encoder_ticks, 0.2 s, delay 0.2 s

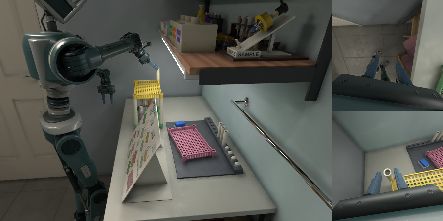R joints 99 -13 -107 58 61 -88 -76, 605 51 321, 64 -36 -68, -50 -87 0, 35. L joints 32 62 -64 117 -125 78 98, 331 270 62, 0 0 -100, 70 -71 0, 46. Torso joints 502. Base. Camera -149 -1095 670, 53 73 -44, 81 -59 0
3172,1898,827,2709,2744,1047,1183,35,2410,2750,1320,3384,624,2936,3163,46,502,0,0,2048

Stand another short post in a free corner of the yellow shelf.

3232,2020,764,2930,2662,1034,1266,30,2408,2749,1318,3381,622,2932,3162,46,504,0,0,2048
